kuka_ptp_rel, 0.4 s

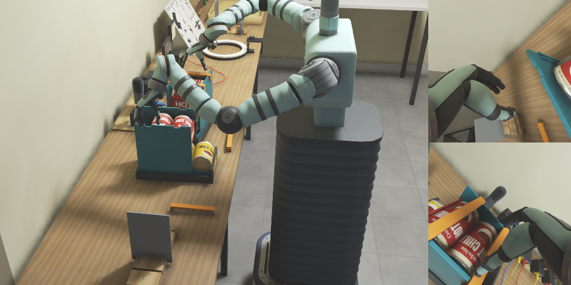R joints 82 67 -78 110 -143 76 -131, 528 -205 272, 0 0 -100, 100 0 0, 81, tips 13 -10 103, 18 89 104, 3 90 105. L joints 59 27 -21 76 64 -144 92, 590 272 272, -24 27 -93, -89 -45 10, 38, tips 13 -12 105, 18 -62 105, 4 -63 105. Torso joints 330. Base. Camera 129 1790 1177, 13 -84 -53, -99 -15 -1

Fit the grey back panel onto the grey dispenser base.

R: PTP_REL {A1 -0.04, A2 -0.05, A3 -0.02, A4 -0.03, A5 -0.05, A6 -0.02, A7 0.03}
L: PTP_REL {A1 -3.21, A2 6.61, A3 3.72, A4 -2.71, A5 -3.28, A6 4.28, A7 5.35}
L: GRIP(12.2)
L: SET_thumb({thumb_x 0.9, thumb_y -18.9, thumb_z -5.1})
L: SET_index({index_x -1.0, index_y 12.9, index_z -4.0})
L: SET_middle({middle_x 0.0, middle_y 6.7, middle_z -2.0})
